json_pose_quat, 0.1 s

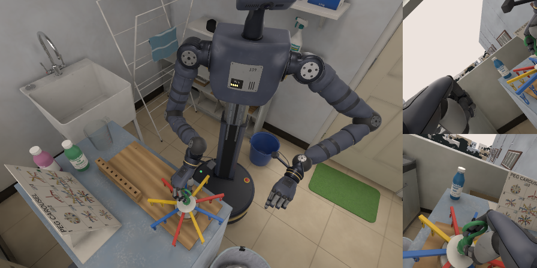R 505 -149 153, 26 20 -94, 77 -63 8, 13, tips 11 31 124, 25 58 126, 6 61 125, -10 43 55, -22 42 51. L 493 170 193, 56 -31 -77, -67 38 -64, 0, tips 21 -44 80, 17 -47 124, 6 -44 75, -10 -40 66, -22 -39 60. Base. Camera 877 -25 1003, -64 -12 -76, -20 98 2
{"right": {"position": [0.505, -0.149, 0.153], "rotation": [0.031, -0.889, -0.428, -0.164], "gripper": 0.013, "thumb": [0.011, 0.031, 0.124], "index": [0.025, 0.058, 0.126], "middle": [0.006, 0.061, 0.125], "ring": [-0.010, 0.043, 0.055], "little": [-0.022, 0.042, 0.051]}, "left": {"position": [0.493, 0.170, 0.193], "rotation": [0.173, -0.474, 0.812, -0.294], "gripper": 0.000, "thumb": [0.021, -0.044, 0.080], "index": [0.017, -0.047, 0.124], "middle": [0.006, -0.044, 0.075], "ring": [-0.010, -0.040, 0.066], "little": [-0.022, -0.039, 0.060]}, "base": [0.000, 0.000, 0.000]}

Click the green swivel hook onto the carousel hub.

{"right": {"position": [0.504, -0.152, 0.140], "rotation": [0.032, -0.889, -0.427, -0.160], "gripper": 0.000, "thumb": [0.018, 0.063, 0.111], "index": [0.021, 0.038, 0.117], "middle": [0.005, 0.049, 0.120], "little": [-0.021, 0.041, 0.052]}, "left": {"position": [0.493, 0.169, 0.193], "rotation": [0.173, -0.474, 0.812, -0.293], "index": [0.017, -0.048, 0.125], "ring": [-0.010, -0.040, 0.067], "little": [-0.022, -0.038, 0.060]}, "base": [0.000, 0.000, -0.001]}
